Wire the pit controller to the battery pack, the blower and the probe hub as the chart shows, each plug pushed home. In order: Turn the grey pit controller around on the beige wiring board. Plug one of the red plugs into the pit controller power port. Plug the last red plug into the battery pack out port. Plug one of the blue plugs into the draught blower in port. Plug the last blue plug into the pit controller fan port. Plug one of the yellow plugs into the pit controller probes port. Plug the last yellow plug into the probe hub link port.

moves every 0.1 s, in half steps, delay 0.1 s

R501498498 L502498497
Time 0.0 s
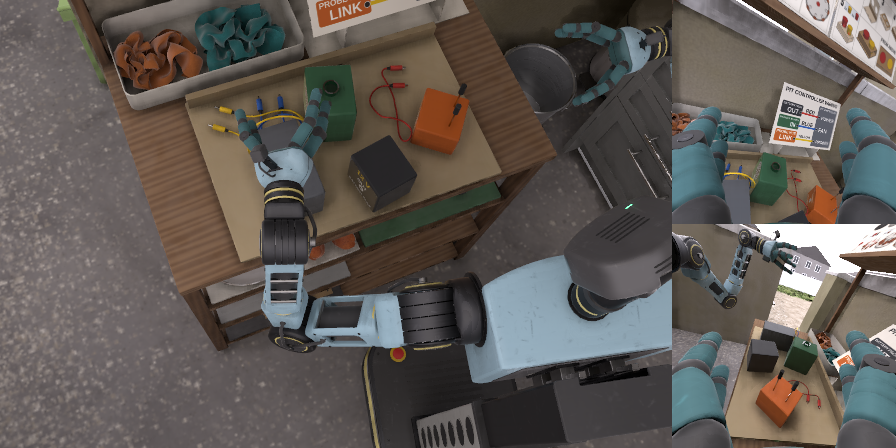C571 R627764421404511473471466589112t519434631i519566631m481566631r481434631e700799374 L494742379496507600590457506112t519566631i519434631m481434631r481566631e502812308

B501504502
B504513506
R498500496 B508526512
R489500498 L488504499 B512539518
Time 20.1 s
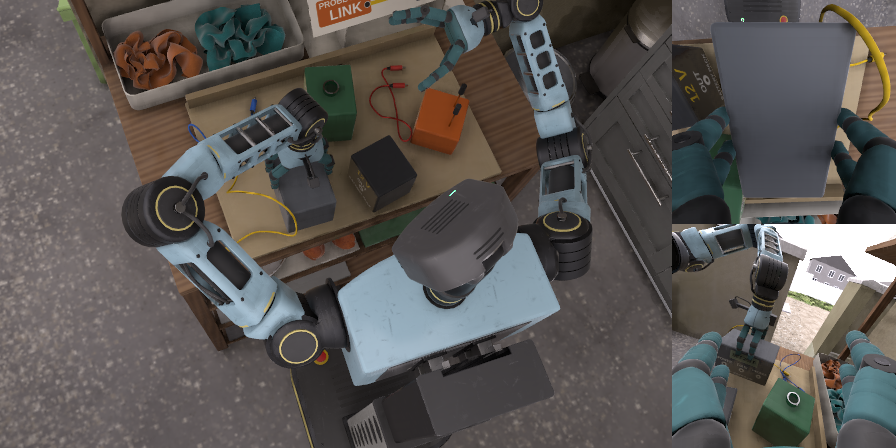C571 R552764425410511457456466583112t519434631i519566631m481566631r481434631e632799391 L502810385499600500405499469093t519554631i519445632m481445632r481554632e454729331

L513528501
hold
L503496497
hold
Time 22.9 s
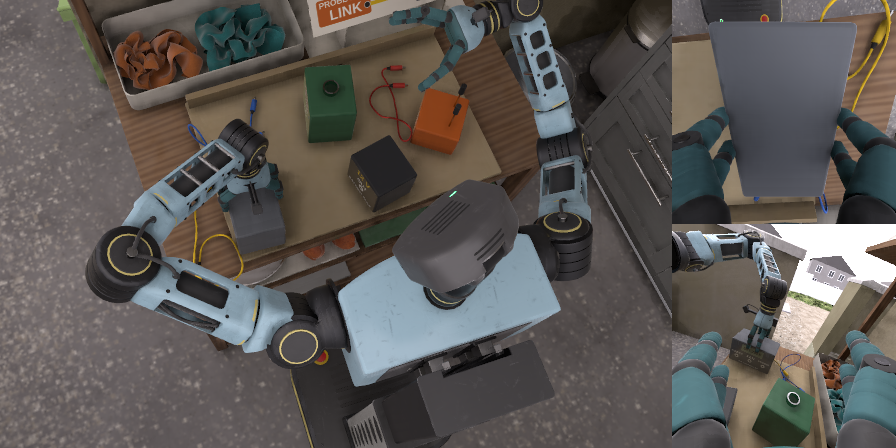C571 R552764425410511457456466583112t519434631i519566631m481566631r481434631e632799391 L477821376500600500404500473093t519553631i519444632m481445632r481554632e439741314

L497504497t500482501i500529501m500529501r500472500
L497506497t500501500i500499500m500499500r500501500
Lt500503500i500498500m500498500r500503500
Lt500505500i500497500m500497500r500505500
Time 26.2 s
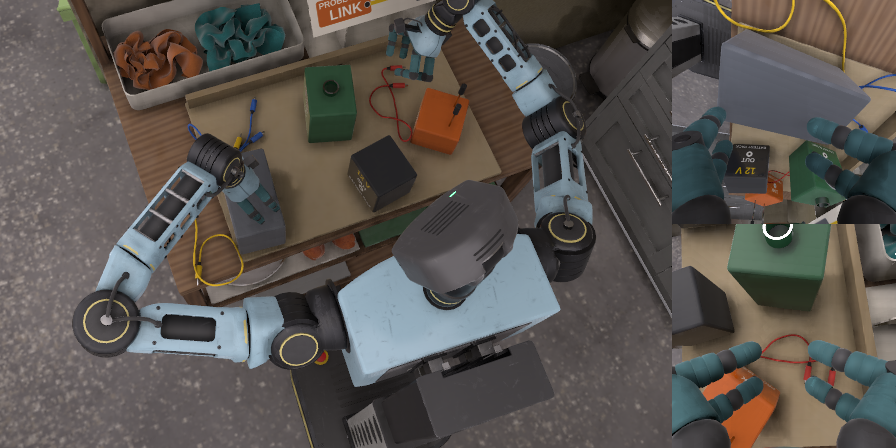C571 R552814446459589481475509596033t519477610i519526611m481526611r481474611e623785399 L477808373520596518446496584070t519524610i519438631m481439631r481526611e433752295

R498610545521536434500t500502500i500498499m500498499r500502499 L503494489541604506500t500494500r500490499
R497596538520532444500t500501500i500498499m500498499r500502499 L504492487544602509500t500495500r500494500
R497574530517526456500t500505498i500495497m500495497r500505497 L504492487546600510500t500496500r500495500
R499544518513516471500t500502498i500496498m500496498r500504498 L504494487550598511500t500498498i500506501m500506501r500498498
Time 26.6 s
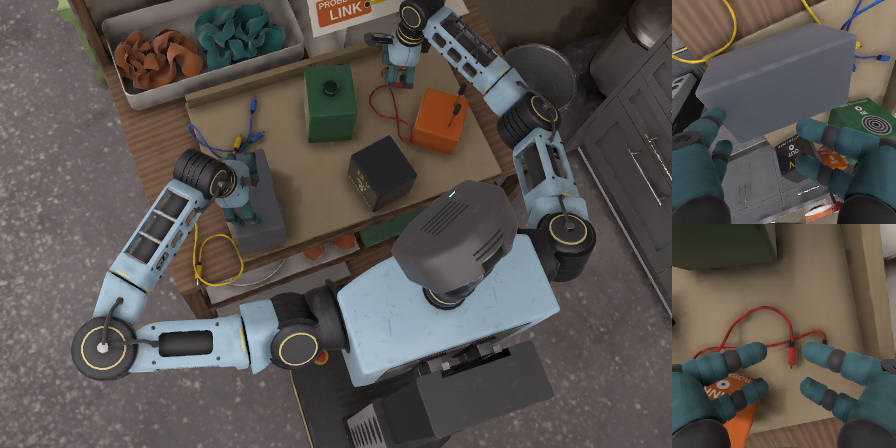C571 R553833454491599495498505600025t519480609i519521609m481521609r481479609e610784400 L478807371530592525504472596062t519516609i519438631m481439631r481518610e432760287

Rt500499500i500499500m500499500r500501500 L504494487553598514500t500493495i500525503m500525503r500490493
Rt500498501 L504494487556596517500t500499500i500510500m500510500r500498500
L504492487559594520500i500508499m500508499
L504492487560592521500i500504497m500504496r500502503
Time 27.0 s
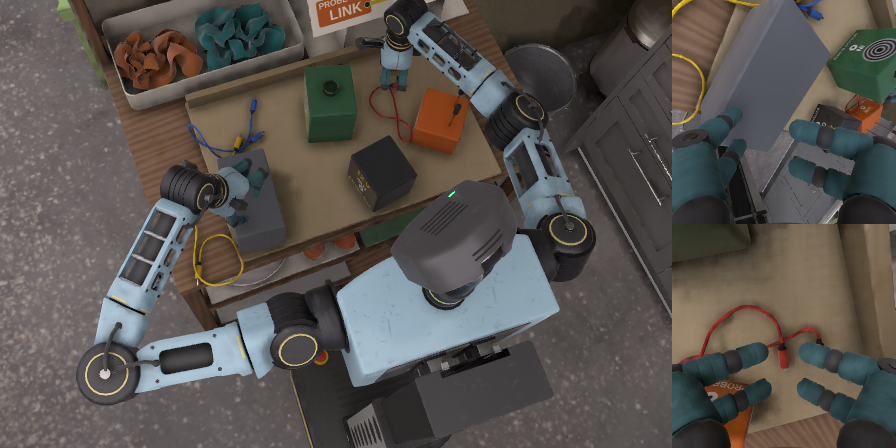C571 R553837456500600500503500600022t519480609i519519608m481519608r481481608e604784399 L478806370540586533556449565043t519512607i519453633m481453633r481512607e433768280

L503494489563590521500i500507493m500507492e515538461
R501500499 L503494489564588522500t500501500i500510488m500511487e516536466
L503494489567584525500i500516482m500516482
L505492489570582528500i500514484m500514485
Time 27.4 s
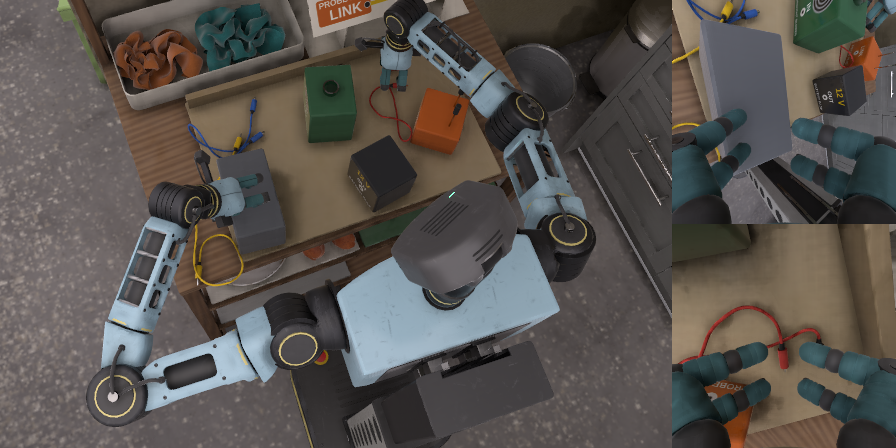C571 R553837456500600500503500600023t519480609i519519609m481519609r481481609e604784399 L478805368549577540583445505037t519514609i519460625m481461624r481514609e436776273

L505492489571580529500i500511488m500511489
L505494489574578532500i500508492m500509493
L503494489574574532500i500508496m500508496
L504494490566562529500i500509498m500509498e522536480
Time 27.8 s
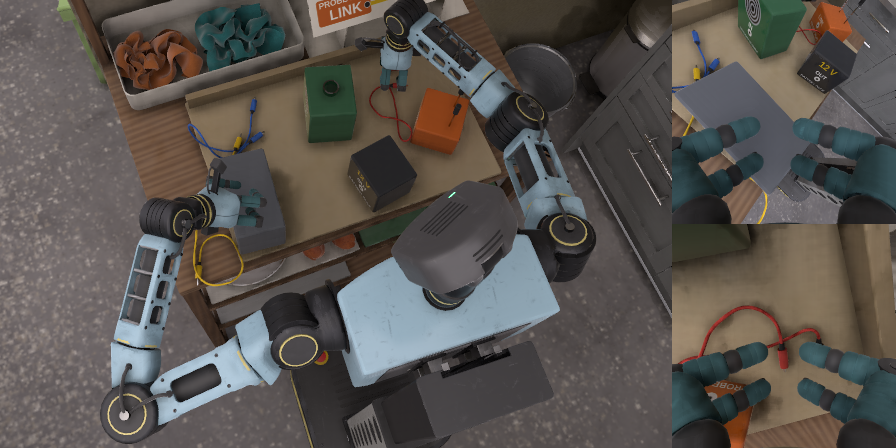C571 R553837456500600500503500600023t519480609i519519609m481519609r481481609e604784399 L479804366557568546579471446024t519514609i519474610m481475610r481514609e440784268

L503496491553550523500i500510499m500506499
L504496496533530515500i500506499m500505499
L503498497516516507500i500505500m500505500
Lt500494497i500507495m500508495r500492495
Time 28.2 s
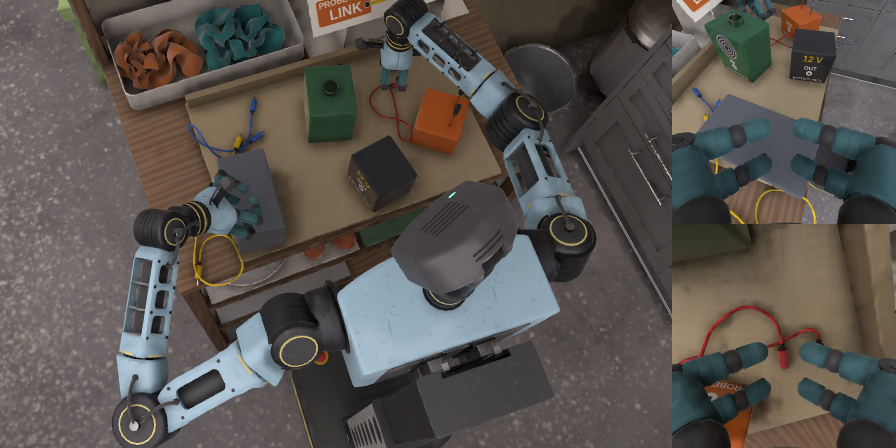C571 R553837456500600500503500600023t519480609i519519609m481519609r481481609e604784399 L479803365562561549563499422014t519514609i519484609m481482609r481514609e443790265

Lt500499500i500502500m500503500r500500501
Lt500501501r500501501
hold
hold
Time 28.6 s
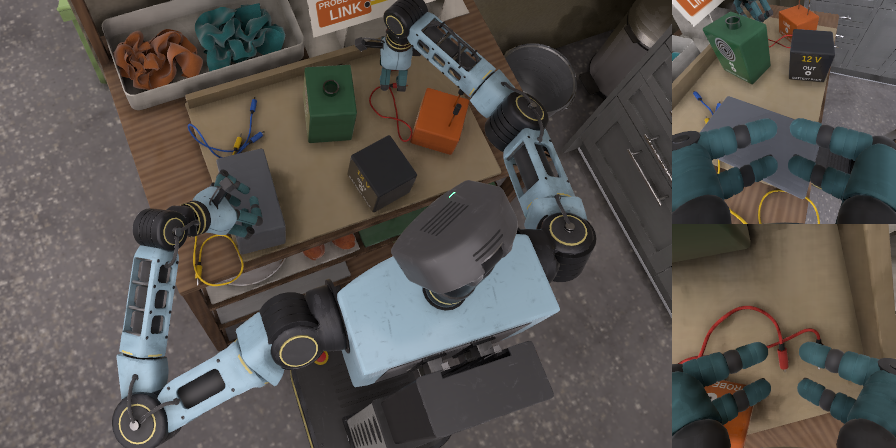C571 R553837456500600500503500600023t519480609i519519609m481519609r481481609e604784399 L479803365562561549562500421010t519513609i519487608m481487608r481512609e443790265

R504498496 L504498498
hold
hold
L504500498
hold
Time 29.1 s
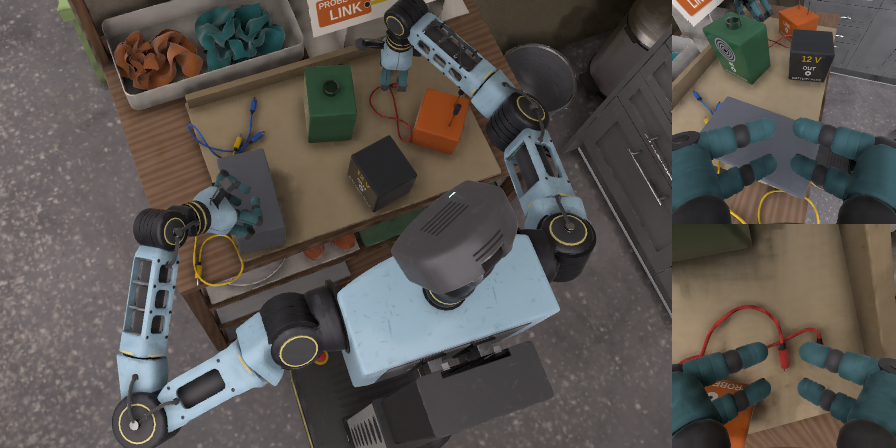C571 R553837456500600500503500600023t519480609i519519609m481519609r481481609e605784399 L480803365562561549562500421012t519514609i519486609m481486609r481513609e443790265

hold
R503524497
R503548497501500501500
R503564497
R503564497
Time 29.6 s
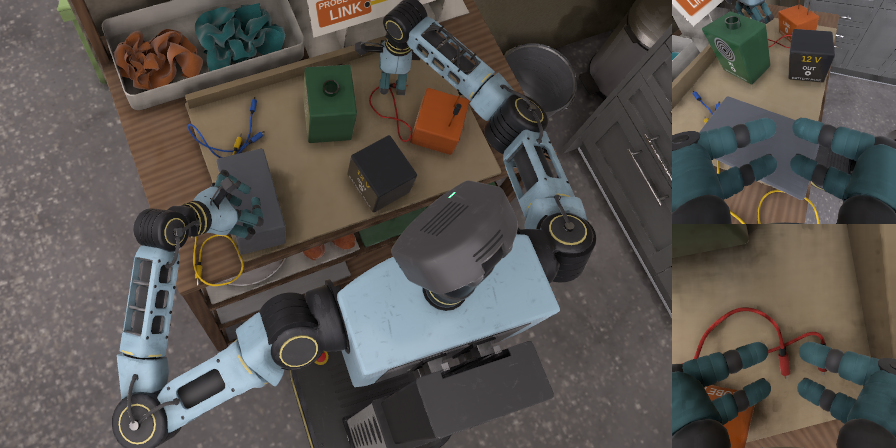C571 R553842456500600500503500600023t519480609i519519609m481519609r481481609e604785399 L480803365562561549562500421012t519514609i519486609m481486609r481513609e443790265

R503550497
R503536497
hold
R501508499
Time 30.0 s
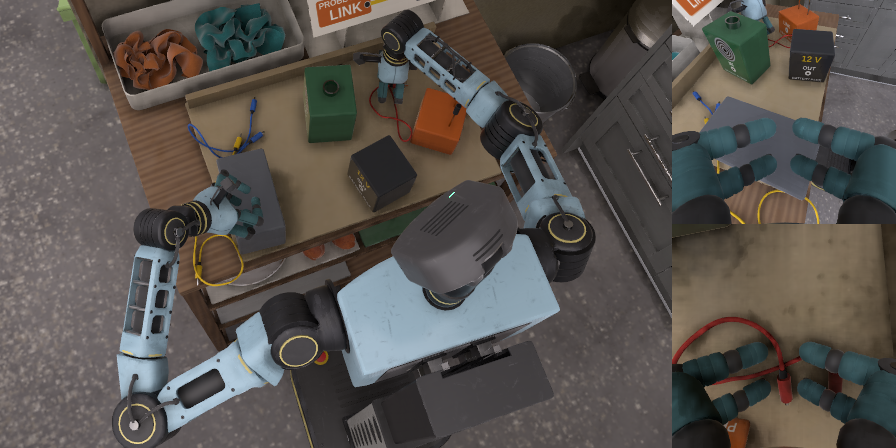C571 R553850456500600500503500600023t519480609i519519609m481519609r481481609e603789398 L480803365562561549562500421012t519514609i519486609m481486609r481513609e443790265

hold
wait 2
R504502498
hold
hold
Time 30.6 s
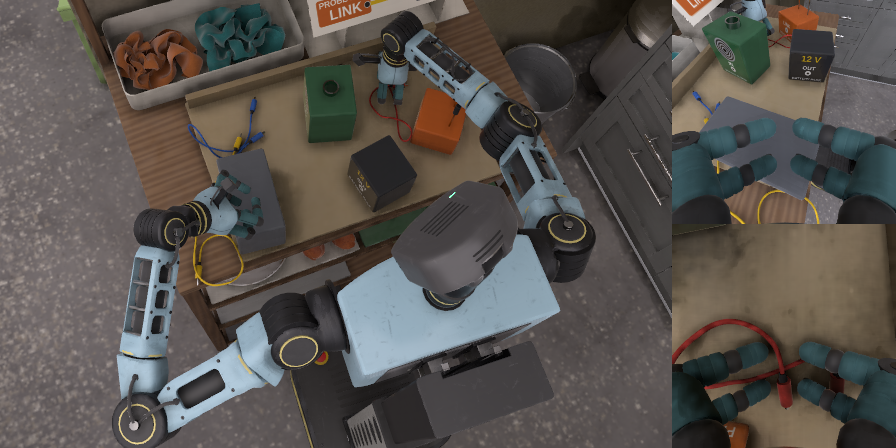C571 R553851456500600500503500600023t519480609i519519609m481519609r481481609e603789397 L480803365562561549562500421012t519514609i519486609m481486609r481513609e443790265

R504504498r500500501
Rt500500501
Rr500499501
Rm500500501 L503498500
R503504500t500499501
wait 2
Rt500505501i500495501m500495501r500504501
Rt500505500i500495500m500495500
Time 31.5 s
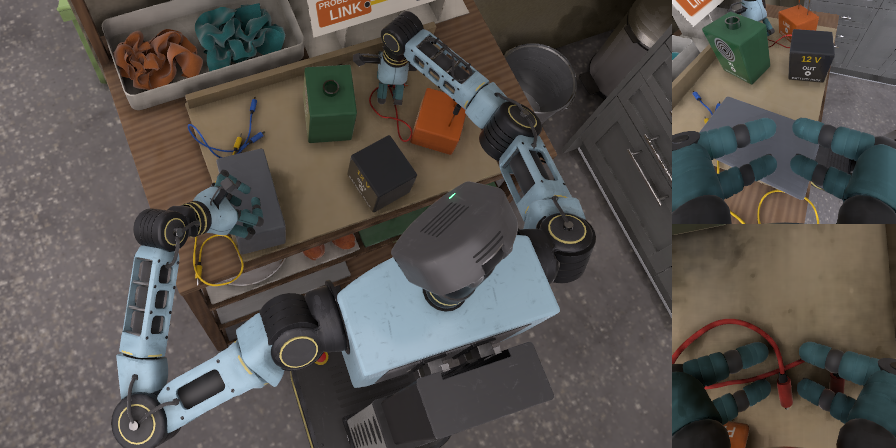C571 R553850456500600500503500600023t519480609i519519609m481519609r481481609e603789397 L480803365562561549562500421012t519514609i519486609m481486609r481513609e443790265

Rt500505500r500505500
Rt500505500i500495500m500495500r500505500
Rt500505500i500495500m500495500r500505500
Rt500505500
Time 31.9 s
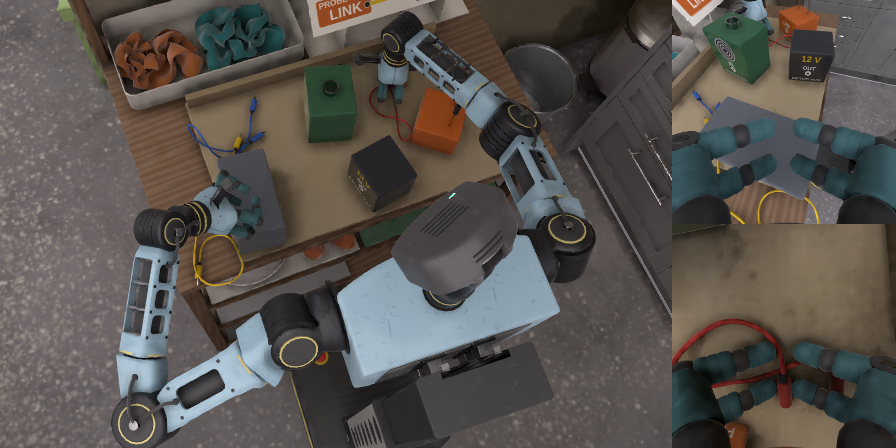C571 R553851456500600501503500600010t519487609i519514609m481513609r481486608e603789397 L480803365562561549562500421012t519514609i519486609m481486609r481513609e443790265

Rt500505500i500495500m500501500r500499500
Rt500505500i500495500
Rt500505500i500495500
Rt500505501i500495501
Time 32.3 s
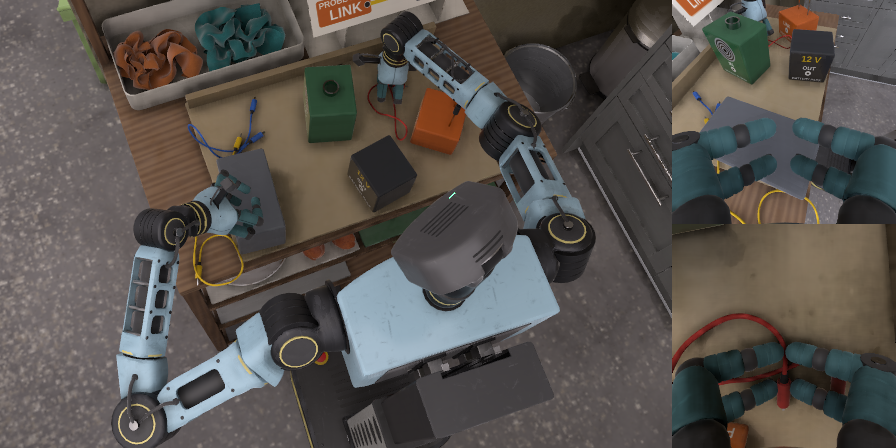C571 R553851456500600501503499600000t519493609i519509609m481513608r481486608e603789397 L480803365562561549562500421012t519514609i519486609m481486609r481513609e443790265

Rt500499500i500499500
Rt500501499i500497498m500497499r500503499
Rt500503497i500494496m500494498r500506498
Ri500494496m500493497r500507497
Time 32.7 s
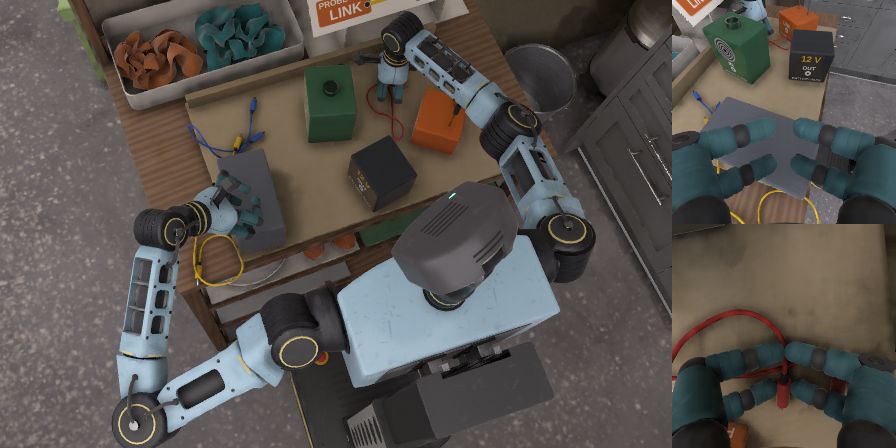C571 R553851456499600501503499600000t519493609i519508609m481513608r481487608e603789397 L480803365562561549562500421012t519514609i519486609m481486609r481513609e443790265

hold
Rm500495497
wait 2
R503496497
R503486497
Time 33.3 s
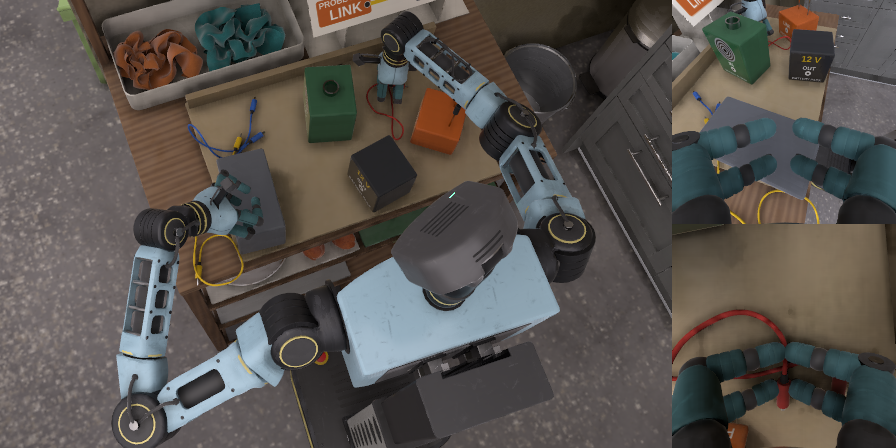C571 R553851456500600501503499600000t519494609i519508609m481511608r481488608e603789397 L480803365562561549562500421012t519514609i519486609m481486609r481513609e443790265

R503472497e507484507
R504458498
R503452497
R503452497
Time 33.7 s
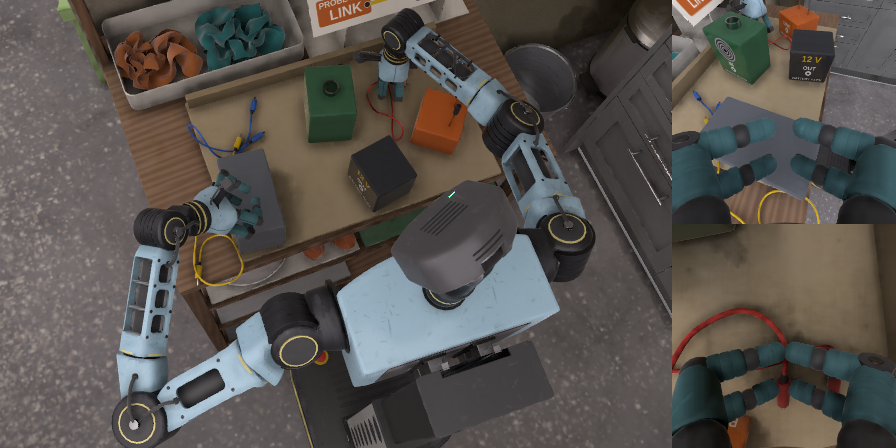C571 R553847456500600501503499600000t519494609i519508609m481511608r481488608e604788398 L480803366562561549562500421012t519514609i519486609m481486609r481513609e443790265

R503466497
hold
hold
hold
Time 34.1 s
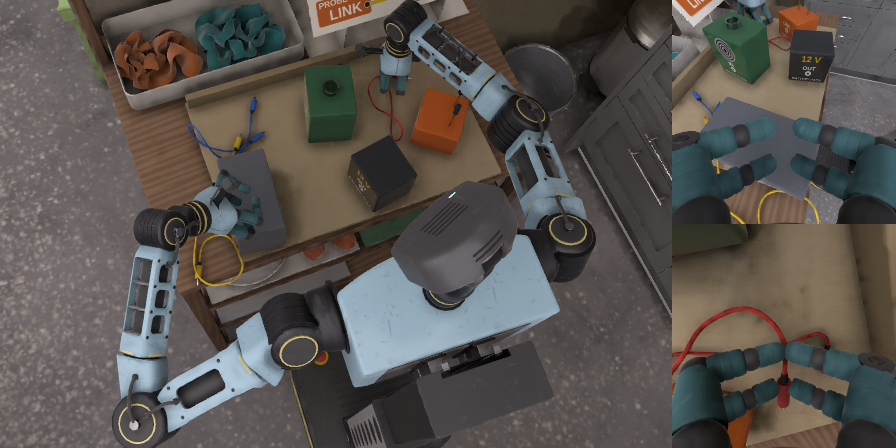C571 R553841456500600501503499600000t519494609i519508609m481511608r481488608e605785399 L480803365562561549562500421012t519514609i519486609m481486609r481513609e443790265

R503468497t500505497i500493495m500494496r500506496 L504514496500522500500
R503436497t500507495i500489492m500490493r500510493 L505530491500542500500
R503406497500498500500t500508494i500488491m500489492r500511492 L507548490500558500500
R500396492500492500500m500489492r500511492 L505554491500560500500
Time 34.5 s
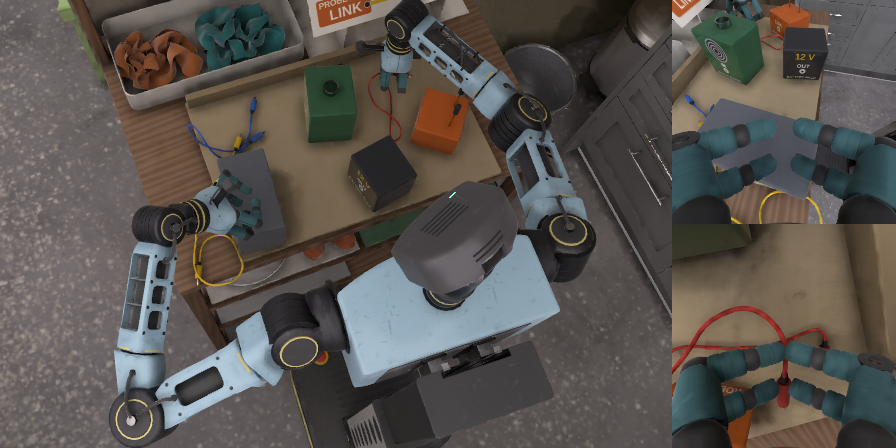C571 R553834456500600501503499600000t519495608i519507609m481511608r481489608e606782400 L480806365569561539549500413012t519514609i519486609m481486609r481514609e440787269

R495406470499470499500i500488491m500489492r500511492 L504550493501542501500
R489426445499446499500 L503540494500522503500
R484454424499424499500 L503532494e492476512
R481478413500414500500e531504499 L503526494e494482506
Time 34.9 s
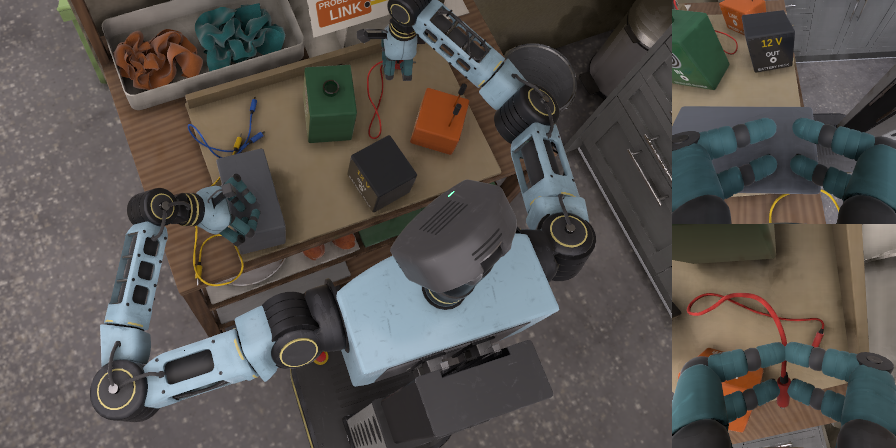C571 R552821452500600501489499599000t519495608i519507608m481510608r481489608e608779401 L481814364576561523528500404012t519514609i519486609m481486609r481514609e436781274

R481494410497408500500e527506498 L503518497500500500500e496488504
R481500410497406500500
R481502410496406499500
R478502410499406499500e516492501 Lr500501501
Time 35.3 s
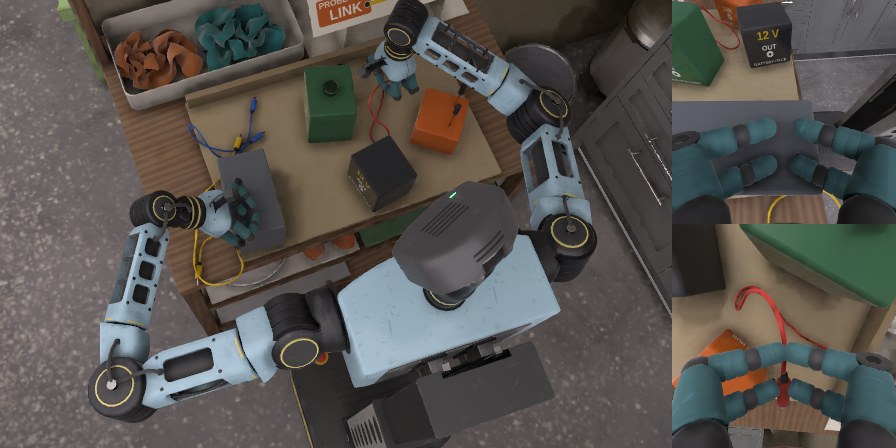C571 R548818437500600502441498581000t519495608i519507608m481510608r481489608e614780401 L481817363576561522527500404012t519514609i519486609m481486609r481513608e436779275

R476502409499406499500e513490501
R478500410499406499500e507492501
R478500410496406499500e497500500 Lm500499501
R474500412496406499500e489502500
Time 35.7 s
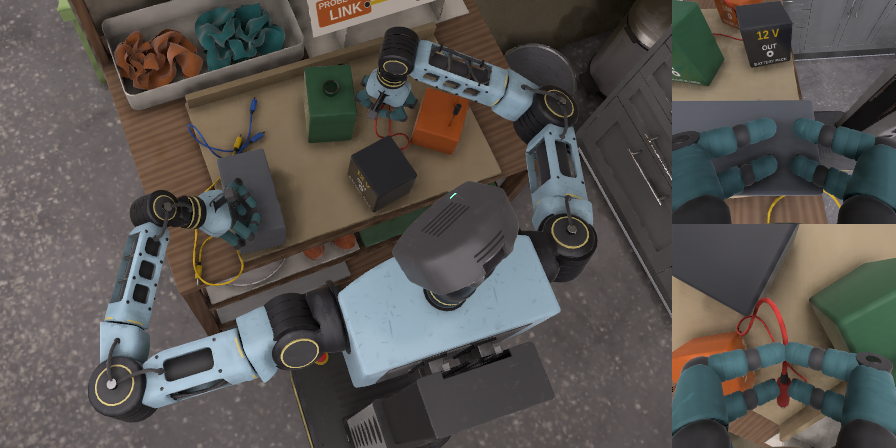C571 R544818422500600502407499537000t519495608i519507608m481510608r481489608e616779401 L481817363576561522528500404012t519514609i519486609m481486609r481514608e436779275

R468502415497406500500e483486503 Lr500501502
R463502417499406499500e476476505
R456500422499408499500
R449500426499408499500
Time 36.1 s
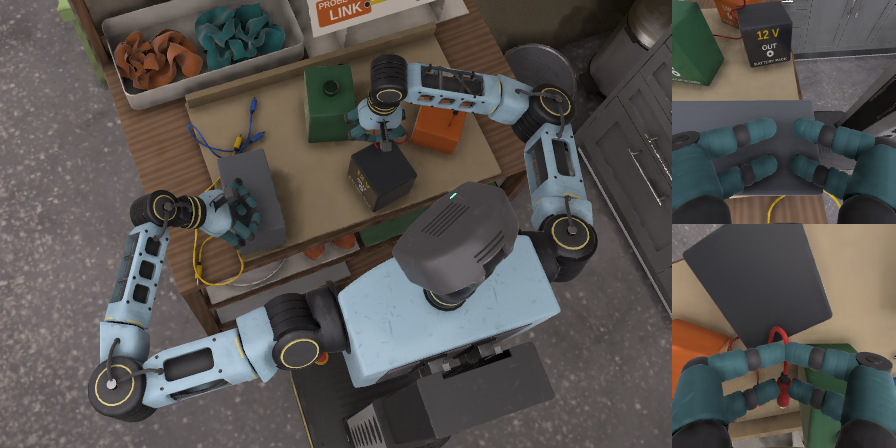C571 R539818408500600501402500482000t519495608i519506608m481510608r481489608e614777401 L481817363576562522528500404012t519514609i519486609m481486609r481514608e436779275

R443498429497408500500
R443500429499408501500
R443500429499408501500 Lm500499501
R442500431500408500500 Lr500501502
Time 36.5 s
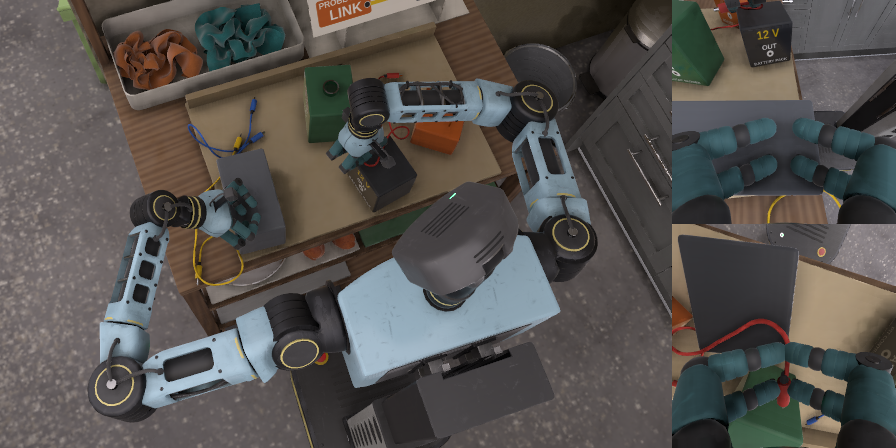C571 R530818395500600500426500433000t519495608i519506608m481510608r481489608e605776401 L481817363576562522528500404012t519514609i519486609m481486609r481514609e436779275

R442500431500408500500 Lm500499502
R442500431500408500500 Lr500502503
R443500429500408500500
R443502432500410500500e431490476 Lm500498501
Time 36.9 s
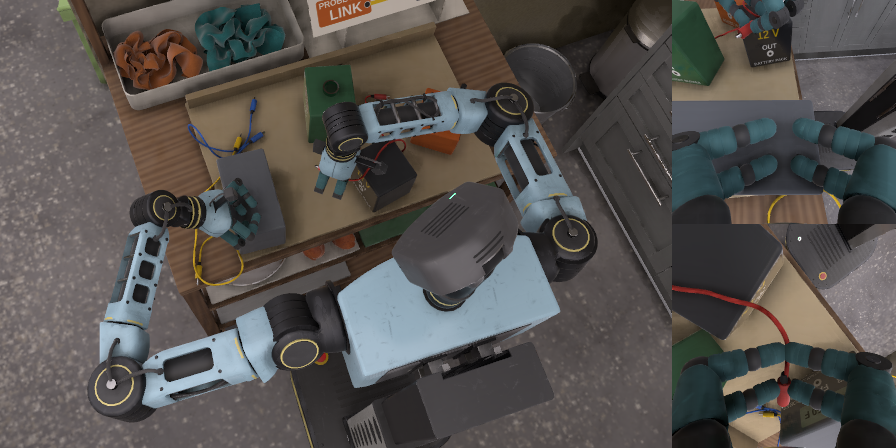C571 R519818383500600501472501404000t519495608i519506608m481510608r481489608e593775399 L481817363576562522528500404012t519514609i519486609m481487609r481514609e436779275

R449518438499418501500e440496476
R456540447499430501500
R471560464500452503500
R484572479500474503500
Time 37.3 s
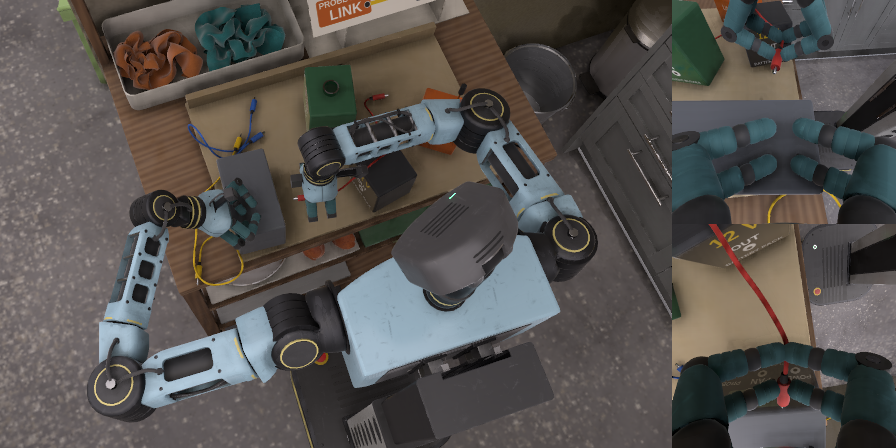C571 R510821372501600500521500402000t519495608i519506608m481510608r481489608e582775395 L481817363576562522528500404012t519514609i519486609m481486609r481514609e436779275

R496578493
R500578497
R501574499 Lr500502502
R501566499
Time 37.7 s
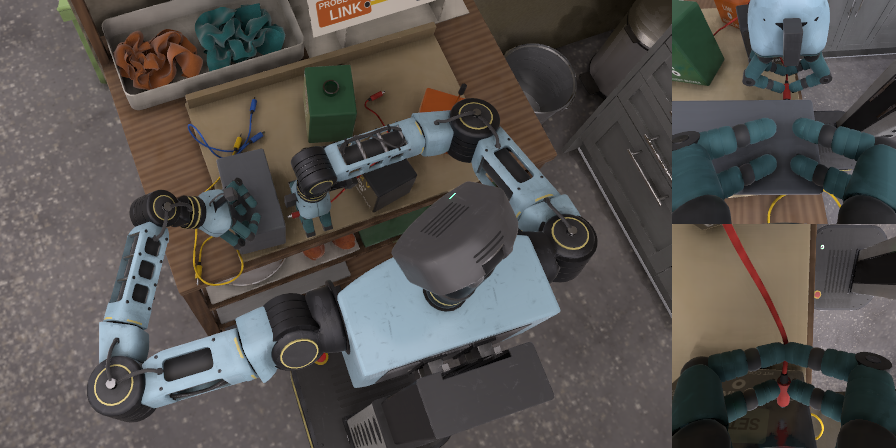C571 R508834370500600500533500405000t519495608i519506608m481510608r481489608e581781393 L481817363576562522528500404012t519514609i519486609m481486609r481514609e436779275

R501546499
hold
hold
R501500499 Lm500499500
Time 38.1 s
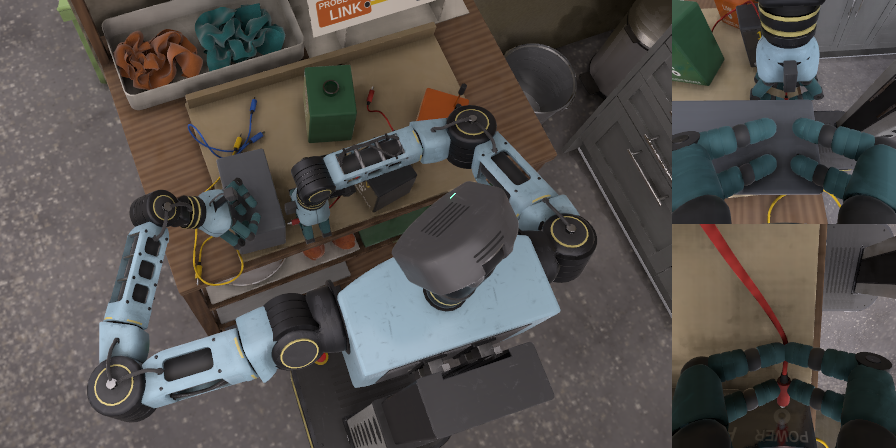C571 R508843370500600500533500405000t519495608i519506608m481510608r481489608e581785392 L481817363576562522528500404012t519514609i519486609m481486609r481514609e436779275

hold
hold
R497500497500500503500 L501504499
R490500496499500507500 L501506499
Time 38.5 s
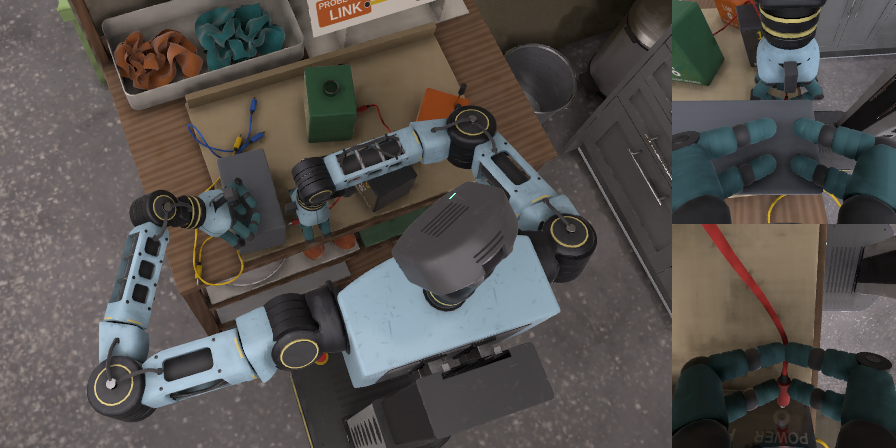C571 R508843370500600500532500405000t519495608i519506608m481510608r481489608e581785392 L481817363576562522528500404012t519514609i519486609m481486609r481514609e435779275

R484500496497500509500 L503510500
R482500496497500509500 L503512500
R483502495 L500510500
R486502495 L500512500
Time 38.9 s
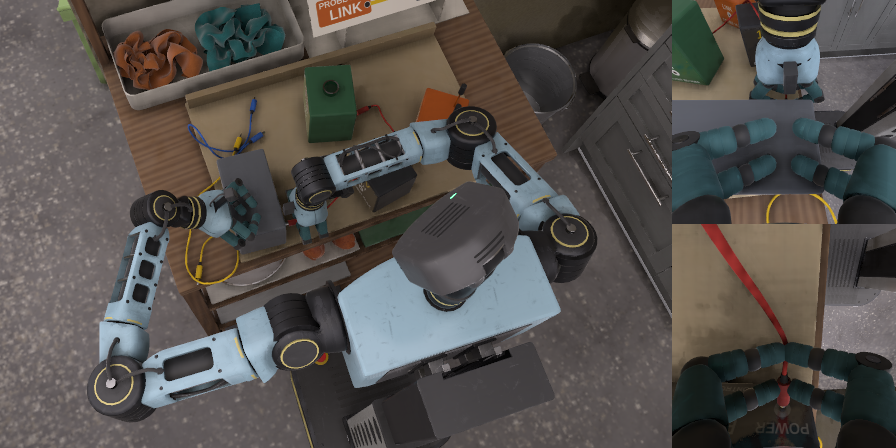C571 R505843369496600499532501405000t519495608i519506608m481510608r481489608e581785392 L481818363576562522528500404012t519514609i519486609m481486609r481514609e435778275

R486502495499500501500 Lm500500501
R481500493 L500512500
R481500493
Lr500501503
